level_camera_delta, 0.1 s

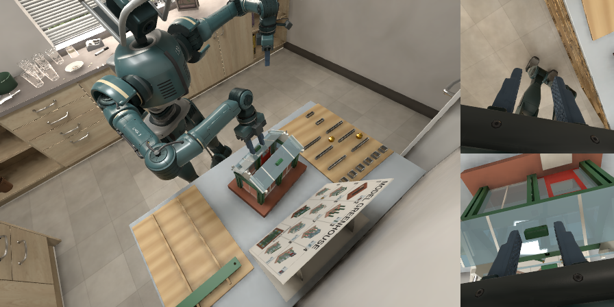R 16 642 482, 20 96 -21, 70 1 72, 44. L 94 549 892, 0 100 0, -9 0 -100, 40. Base. Camera 1641, -11 81 58, 99 13 0

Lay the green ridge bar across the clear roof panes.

R500479499500500500500 B500500500
